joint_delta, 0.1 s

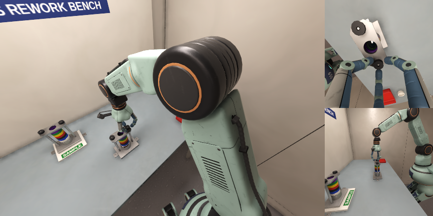R joints -22 19 96 -4 57 60, 455 184 1018, 1 0 -100, 81 -59 1, 30, tips 0 -23 147, 20 11 146, -20 11 146. Torso joints 263. Base. Camera 47 174 1515, 64 -31 -70, -43 -90 0

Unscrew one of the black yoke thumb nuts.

R500498503500496799499t500500500i500500500m500500500 B500500500
